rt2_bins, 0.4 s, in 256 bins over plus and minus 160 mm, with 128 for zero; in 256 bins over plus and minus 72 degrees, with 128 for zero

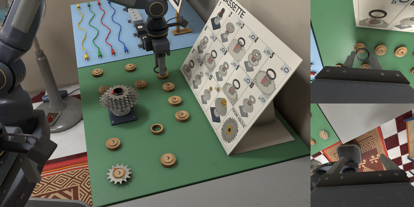R 373 -296 246, 0 0 -100, 0 -100 0, 110. L 513 375 49, 0 0 -100, 34 -94 0, 45. Base. Camera 634 -540 665, -12 76 -64, 99 10 -7

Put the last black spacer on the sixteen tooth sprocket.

0 128 128 128 128 128 128 0 96 70 159 128 128 128 174 128 128 128
